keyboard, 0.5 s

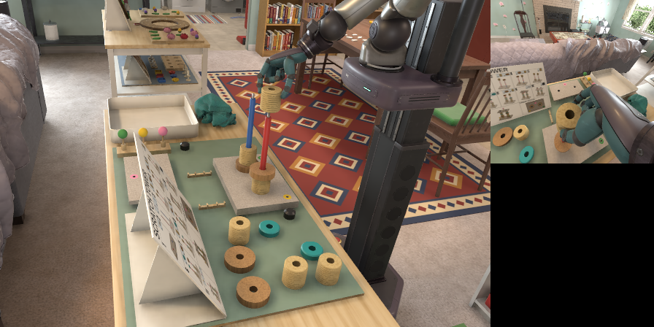R 104 404 1076, -19 88 -43, -91 0 41, 34, tips 15 12 124, 15 79 125, 6 45 62, -10 42 56, -22 42 51. Base. Camera 773, 4 51 86, 100 -8 0

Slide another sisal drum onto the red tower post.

> a1 f34 x15
